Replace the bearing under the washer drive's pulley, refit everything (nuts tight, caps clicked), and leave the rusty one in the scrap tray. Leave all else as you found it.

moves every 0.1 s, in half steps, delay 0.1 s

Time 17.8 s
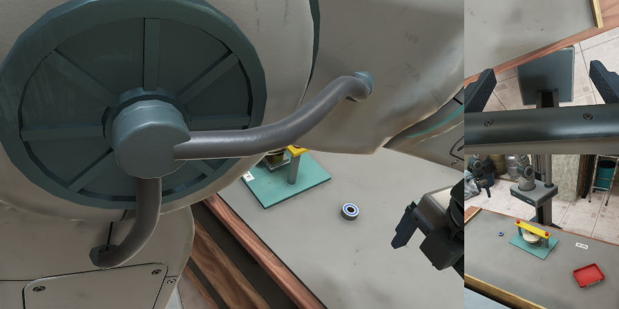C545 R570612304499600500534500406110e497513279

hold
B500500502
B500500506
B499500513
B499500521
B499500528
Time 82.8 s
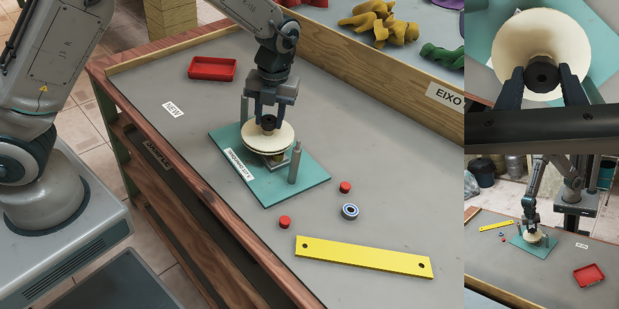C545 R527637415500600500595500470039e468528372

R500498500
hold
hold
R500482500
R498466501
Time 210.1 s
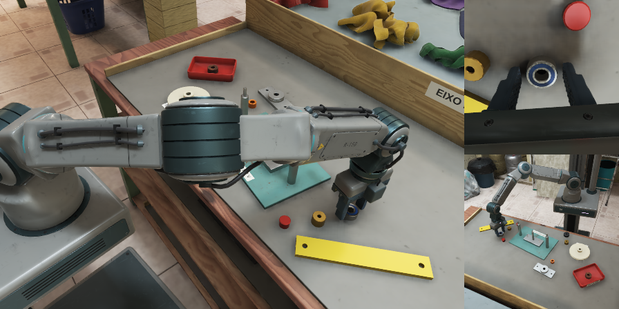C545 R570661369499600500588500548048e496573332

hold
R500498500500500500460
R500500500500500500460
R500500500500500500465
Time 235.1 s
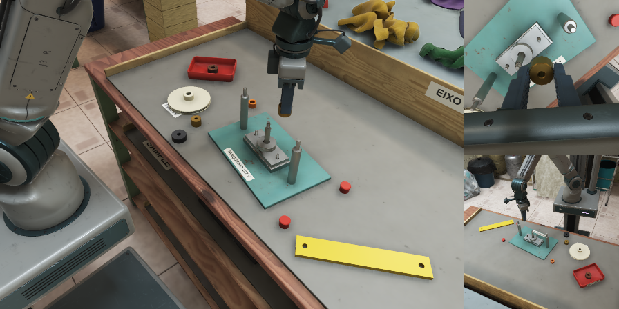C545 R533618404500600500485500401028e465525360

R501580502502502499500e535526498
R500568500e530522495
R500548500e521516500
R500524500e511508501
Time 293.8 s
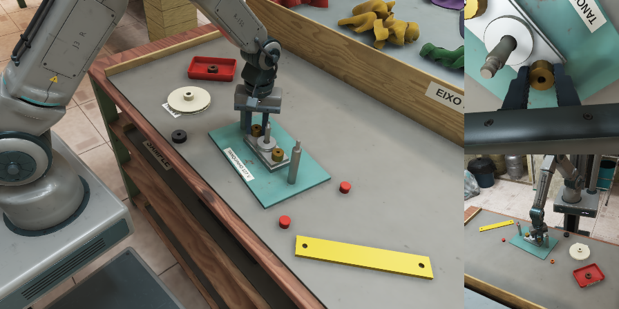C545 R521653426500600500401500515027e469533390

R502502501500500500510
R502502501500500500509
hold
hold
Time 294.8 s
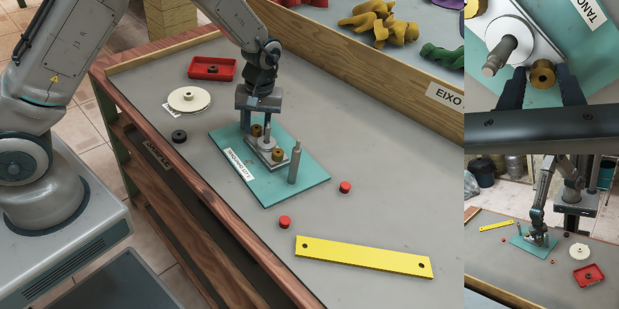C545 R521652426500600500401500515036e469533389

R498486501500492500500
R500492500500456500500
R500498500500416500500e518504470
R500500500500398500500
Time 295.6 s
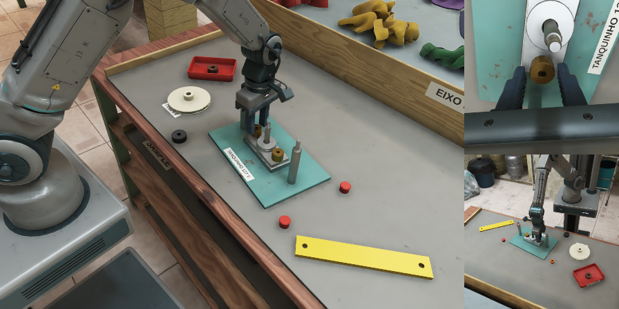C545 R521650426500600500442500418036e474534379

R500500500500400500500
R500500500500438500500
R500500500500478500500
R500500500
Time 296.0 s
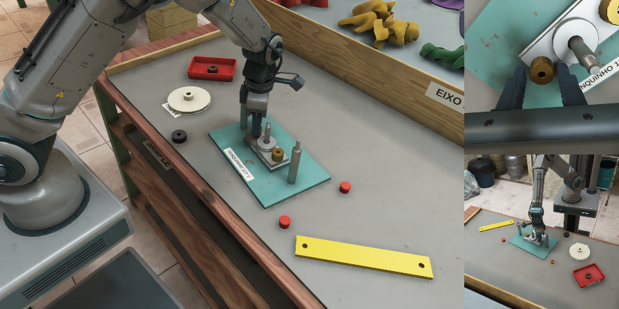C545 R521650426500600500486500401036e476535375

R500500500500500500464
hold
hold
hold
R500500500500508500500
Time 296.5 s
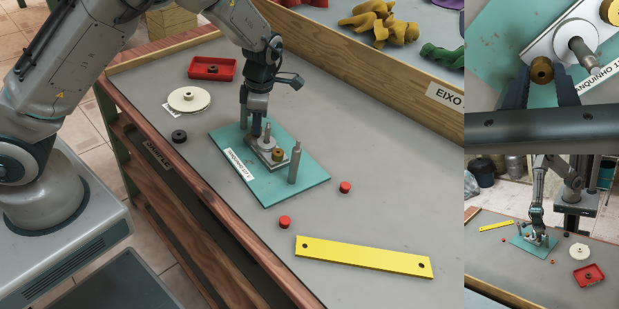C545 R521650426500600500486500401028e476535375

R500500500500542500500
R500500500500578500500e487492520
R500500500500596500500
R500500500500600500500
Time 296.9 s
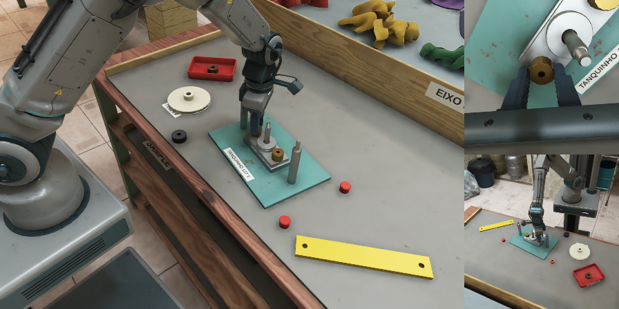C545 R521650426500600500450500414028e474534379

R500500500500602500500
R500500500501602502500e485494525
R501500502501600502500
R501500502500600500500
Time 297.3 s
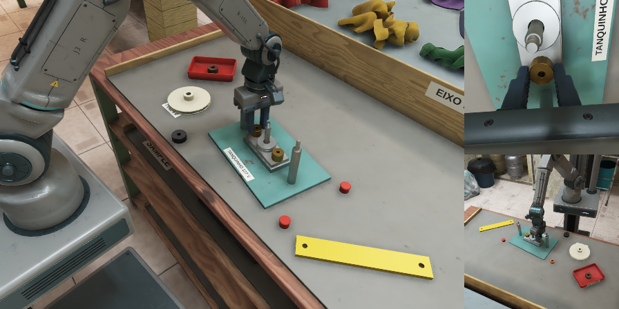C545 R521650426500600500404500471028e470532386

R501500502500600500500
R502500501501594502510e487498520
R502500501500558500508
R502500499500520500500
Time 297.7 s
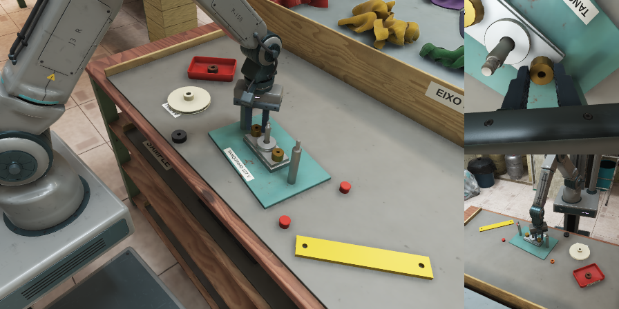C545 R521650426500600500406500534034e467532390

hold
R498500501501494502500
R498500501500458500500
R500500500500420500500
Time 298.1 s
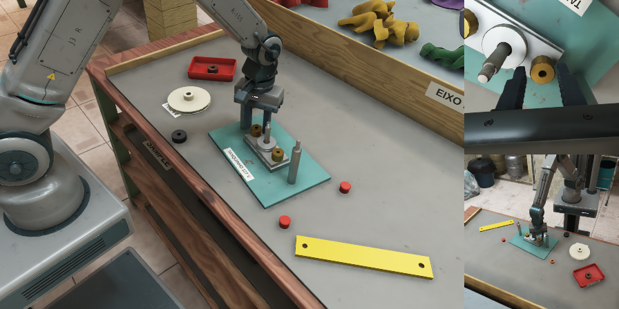C545 R521650426500600500409500541036e467532391

R499500498500402500500
R500500500500400500500e520504467
R500500500500400500500
R502500499500400500500
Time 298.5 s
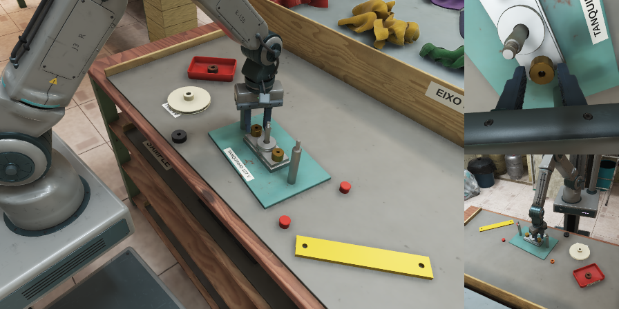C545 R521650426500600500403500477036e470532385

R500500500500400500500
R500500500500400500500e520510467
R500500500500400500500
R500500500500406500500
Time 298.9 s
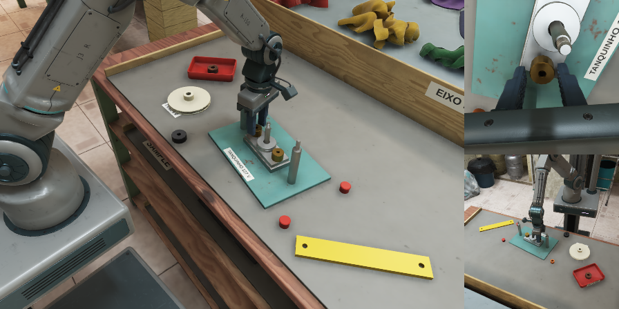C545 R521650426500600500444500417036e474534379

R500498500500442500500
R500500500500480500500
hold
R498500501500500500464
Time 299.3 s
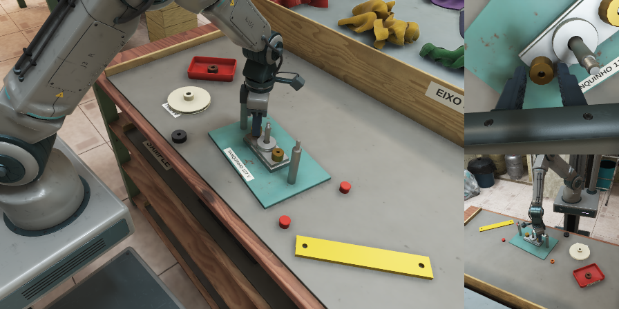C545 R521650426500600500486500401036e476535375

hold
hold
hold
R500500500500506500500
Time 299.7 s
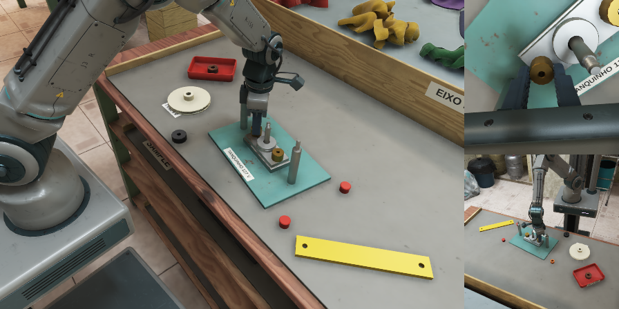C545 R521650426500600500486500401027e476535375

R500500500500542500500e494496508
R500500500500580500500
R500500500500596500500
R500500500500600500500
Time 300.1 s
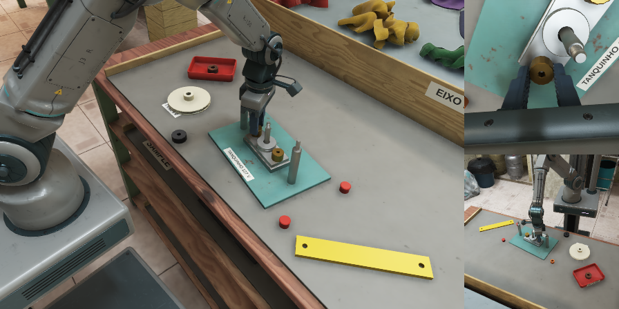C545 R521650426500600500442500419027e474534379

R500500500500600500500e485492525
R500500500500600500500
R500500500500600500500
R501500502500600500500
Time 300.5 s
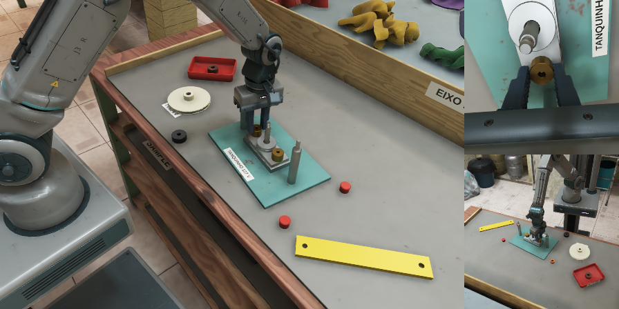C545 R521650426500600500402500480027e470532386

R501500502502600499500
R501500502502594499500e486498523
R502500501500560500500
hold
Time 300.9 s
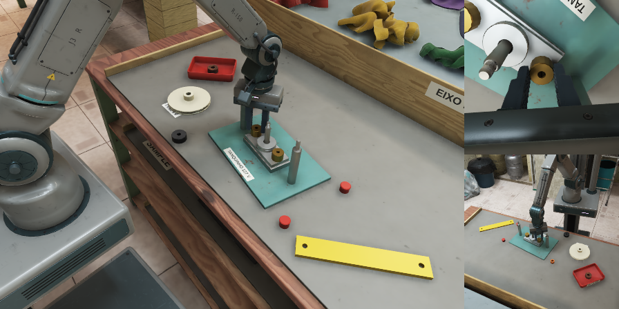C545 R521650426500600500409500541027e467532391

hold
hold
R502500501502498499510
R502500501502498499508
hold
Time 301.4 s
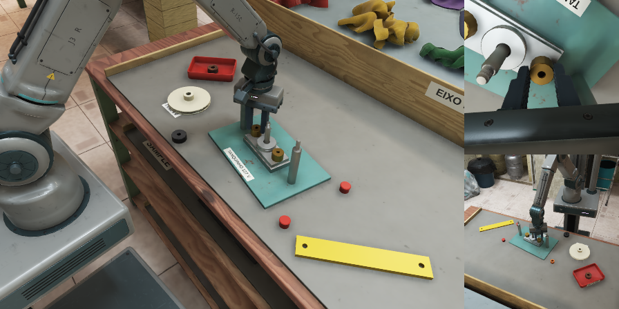C545 R521650426500600500410500543030e467532391

hold
R499500498500478500500
R499500498498438501500
R500500500498410501500
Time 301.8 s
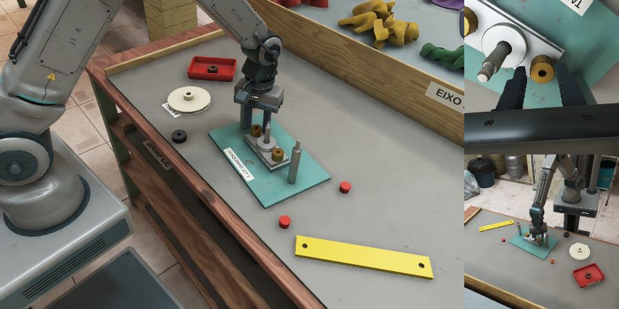C545 R521650426500600500407500537035e467532390

R498500501500400500500
R498500501500400500500e519504465
R500498500500400500500
R502498499500400500500
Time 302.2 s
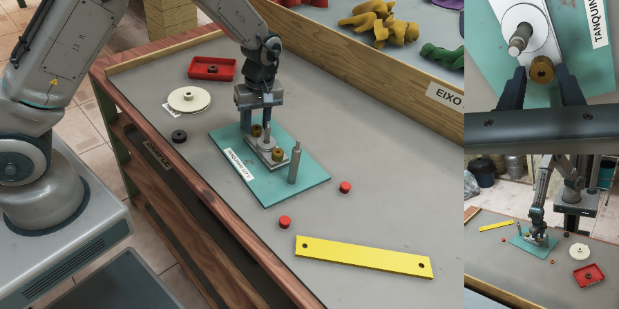C545 R521650426500600500405500468035e471532385

R500500500500400500500
R500500500500400500500e520510467
R500500500500400500500
R500500500500422500500
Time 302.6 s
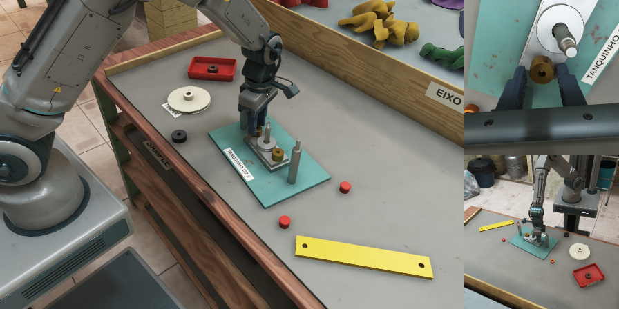C545 R521650426500600500452500412035e475534378

R498500501500462500500
R500500500500490500500
hold
R500500500500500500465
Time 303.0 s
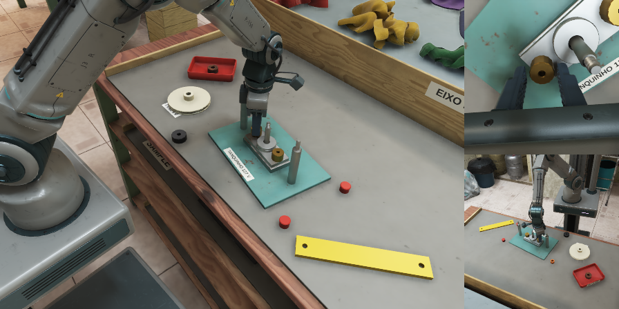C545 R521650426500600500486500401035e476535375

hold
hold
hold
R500500500500524500500
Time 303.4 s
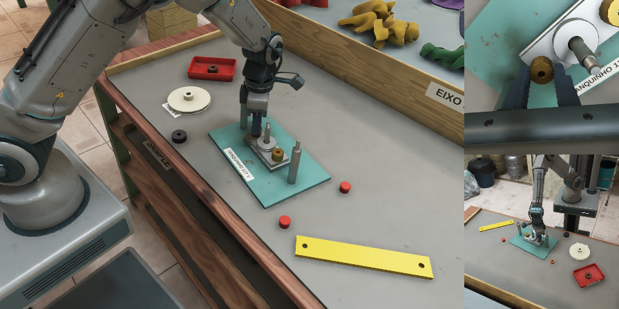C545 R521650426500600500486500401027e476535375

R500500500500564500500e490494515
R500500500500590500500
R500500500500598500500
R500500500500600500500
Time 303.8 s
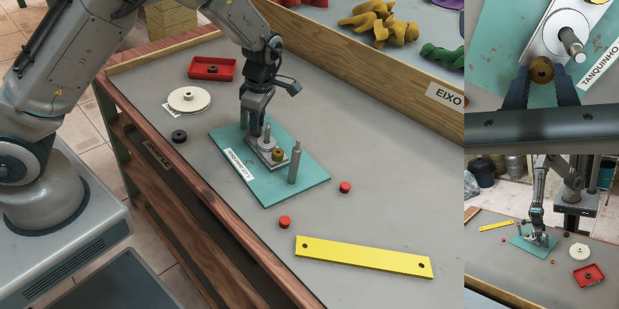C545 R521650426500600500442500419027e473533380

R500500500500600500500e485492527
R501500502500600500500
R501500502500600500500
R501500502500600500500
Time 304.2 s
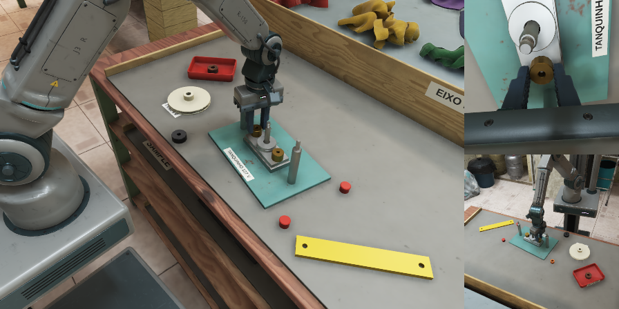C545 R521650426500600500402500480027e470532387

R501500502502600499500
R502500501502578499510e489500518
R502500501500540500509
hold
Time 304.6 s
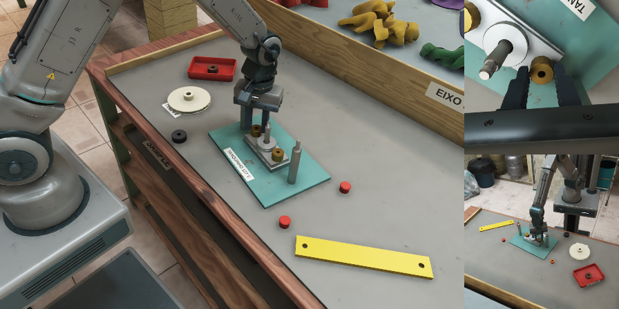C545 R521650426500600500408500538037e467531391

hold
R498500499500476500500
R499500498500436500500
R500500500500410500500
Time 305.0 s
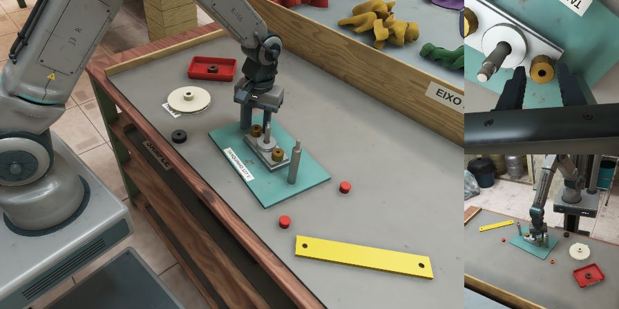C545 R521650426500600500407500537036e467532391

R500500500500400500500e520504467
R500500500500400500500
R500500500500400500500
R501500502500400500500
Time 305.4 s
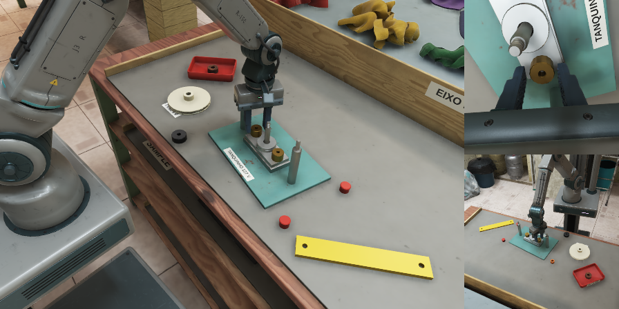C545 R521650426500600500405500468036e471532384

R500500500500400500500e520510467
R499500498500400500500
R499500498500400500500
R501498502500422500500
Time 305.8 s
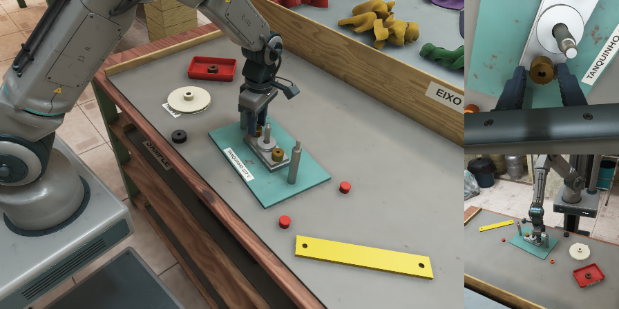C545 R521650426500600500452500412036e475534378

R501500502500462500500
R500500500500490500500
R498500501
R500500500500500500464
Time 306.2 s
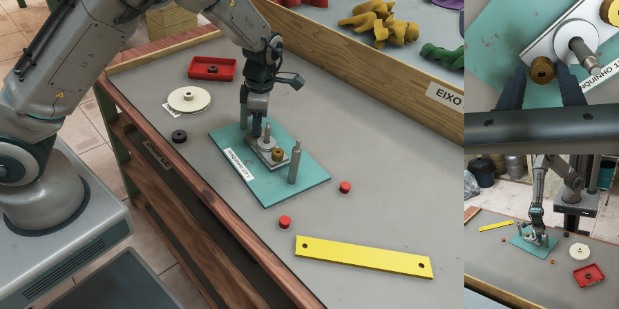C545 R521650426500600500486500401036e476535375

R500500500
hold
hold
R500500500500524500500e501500502
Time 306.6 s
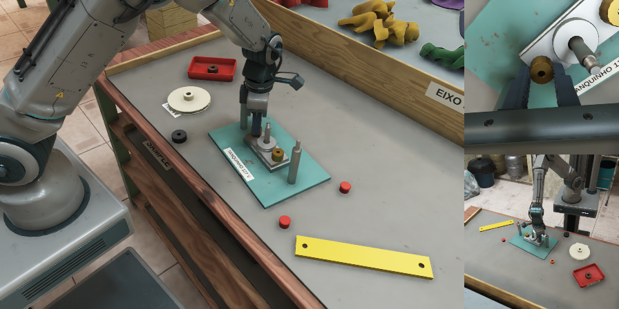C545 R521650426500600500486500401027e476535375

R500500500500564500500
R500500500500590500500
R500500500500598500500
R500500500500600500500
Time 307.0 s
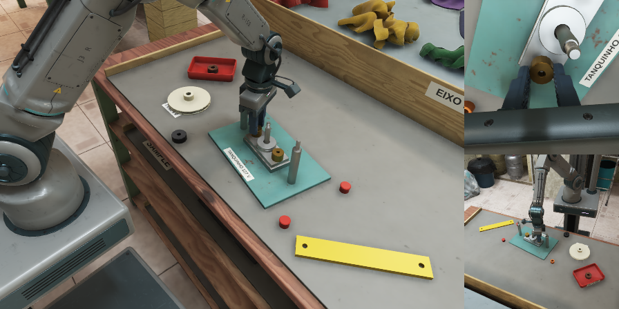C545 R521650426500600500434500425027e473533380

R500500500500600500500e485494525
R500500500500600500500
R500500500502600501500
R501500502502600499500
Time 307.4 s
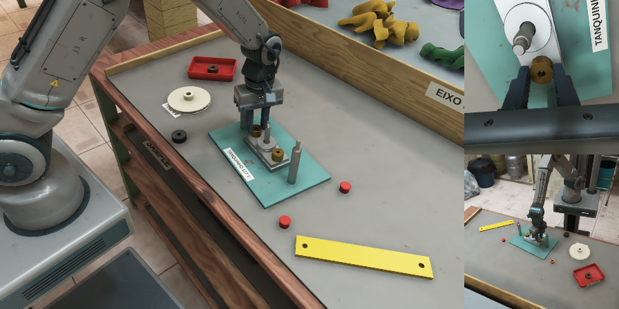C545 R521650426500600500401500489027e469532386

R501500502500600500500
R502500501500578500500e491498519
R502500501500540500500
hold
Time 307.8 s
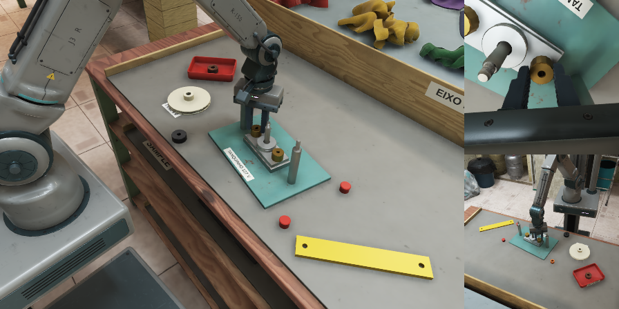C545 R521650426500600500409500542027e467531391

hold
R502500501500498500510
R502500501500498500509
hold
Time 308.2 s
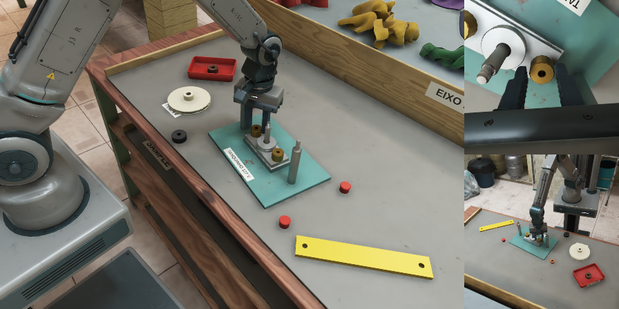C545 R521650426500600500410500543037e467531391

hold
R499500498500492500500
R499500498500458500500
R500500500500422500500
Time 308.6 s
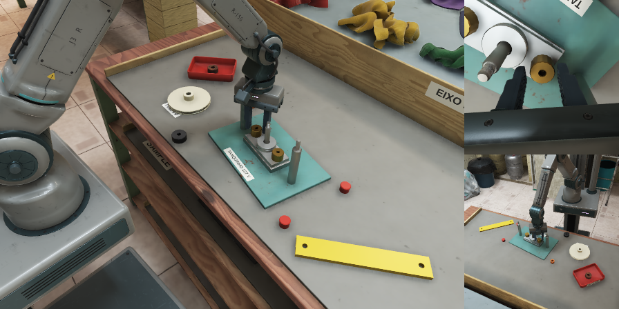C545 R521650426500600500407500537036e467532391

R500500500500402500500
R500500500500398500500
R498500501500400500500e519506465
R500500500500400500500
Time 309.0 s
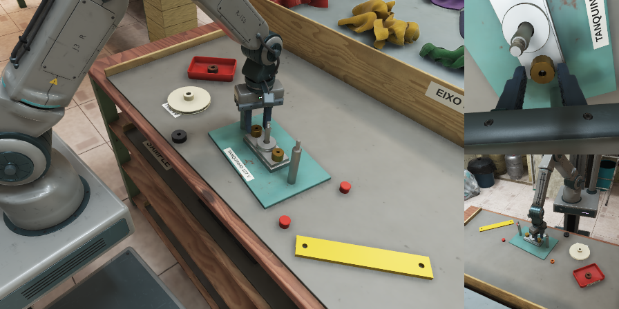C545 R521650426500600500405500468036e470532386

R500500500500400500500
R500500500500400500500
R500500500500400500500e520510467
R500500500500408500500
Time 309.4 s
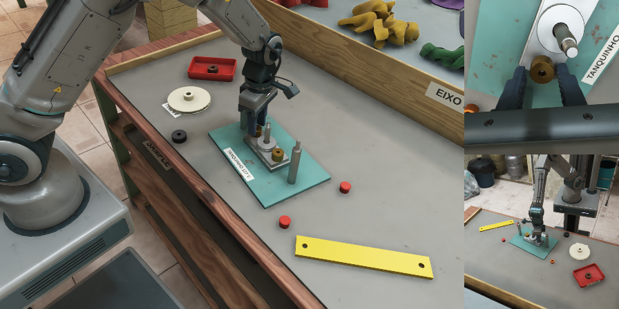C545 R521650426500600500461500408036e475534377

R500500500500442500500
R500500500500478500500
hold
R499500498500502500464
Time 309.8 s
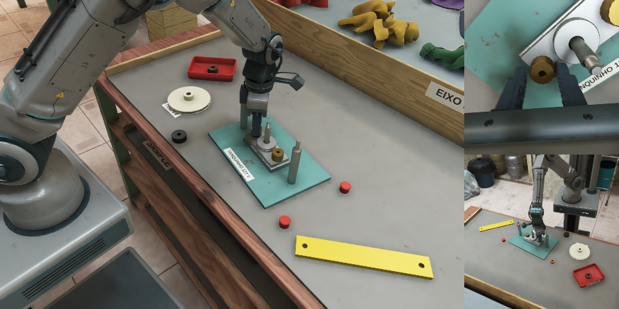C545 R521650426500600500487500401036e477535375

hold
R500500500500500500500
hold
R500500500500506500500
R500500500500542500500
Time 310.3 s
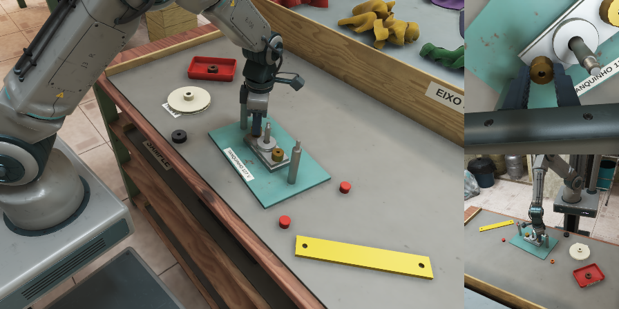C545 R521650426500600500486500401027e477535375

R500500500500580500500e485492521
R500500500500598500500
R500500500500600500500
R500500500500600500500
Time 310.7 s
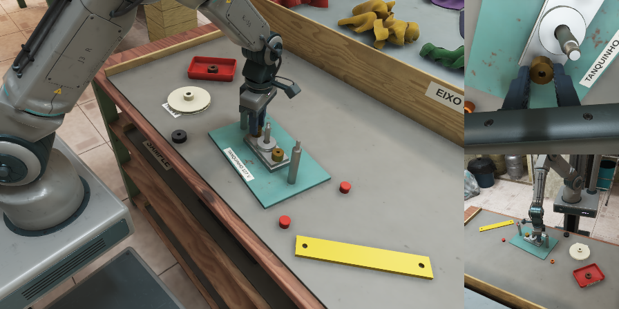C545 R521650426500600500434500425027e473533381

R501500502500600500500e485494525
R501500502500600500500
R501500502500600500500
R501500502500600500500
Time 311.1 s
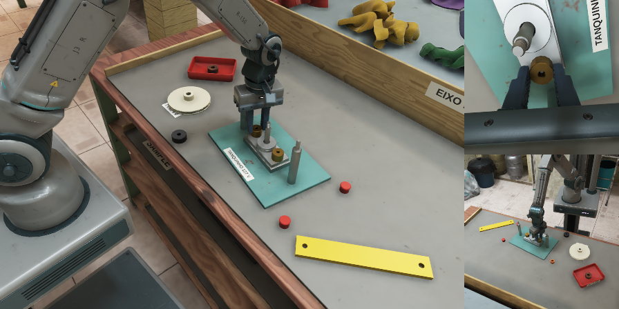C545 R521650426500600500402500480027e470532385

R501498502502592501510
R502498501502558499509
R502500499500522500500
hold
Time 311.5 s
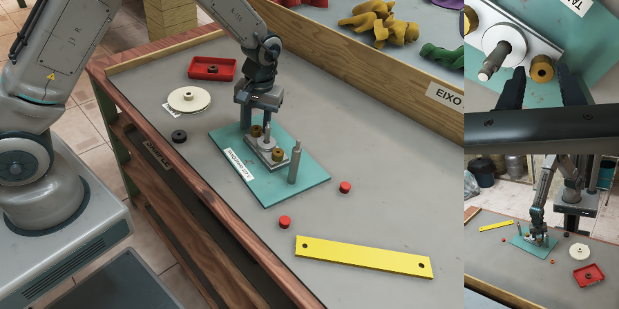C545 R521650426501600500409500542036e467532391

R500500500500492500500
R498500501500458500500e511500482
R498500499500420500500
R501500498500402500500
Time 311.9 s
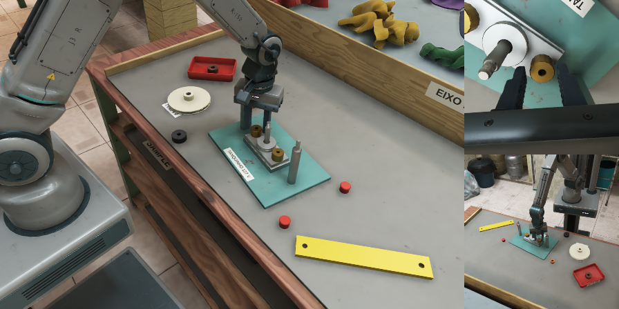C545 R521650426500600500405500531036e467532390

R500500500500400500500
R499500502500400500500
R500500500500400500500e520508469
R500500500499400498500
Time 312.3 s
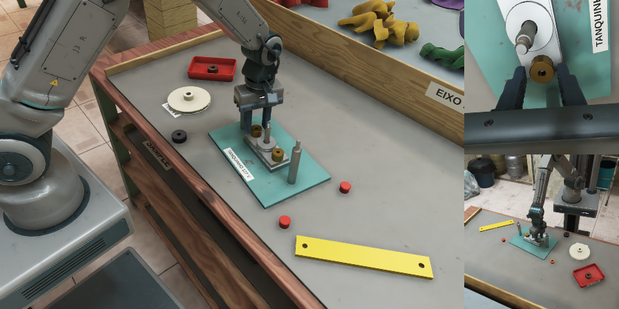C545 R521650426500600500409500459036e471532384

R500500500499400498500
R498500501500400500500e521512467
R500500500498406501500
R502500499500442500500
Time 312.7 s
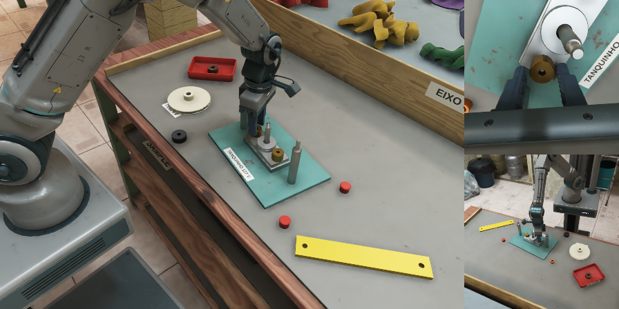C545 R521650426500600500461500408036e475534377

R500500500500480500500
hold
R500500500500500500464
hold
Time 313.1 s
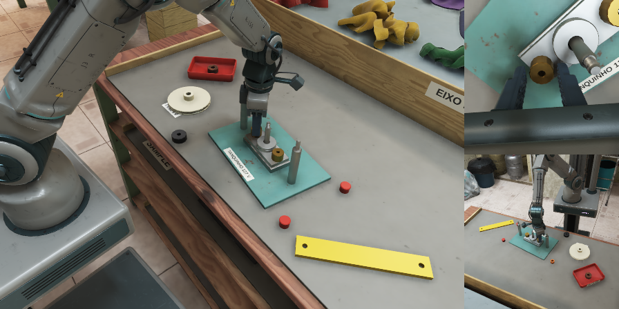C545 R521650426500600500486500401036e477535375

hold
hold
R500500500500508500500
R500500500500542500500
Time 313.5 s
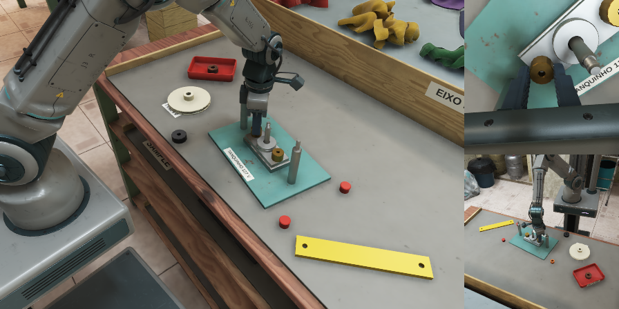C545 R521650426500600500484500401027e476535375

R500500500500578500500
R500500500500596500500e485492525
R500500500500600500500
R500500500501600502500
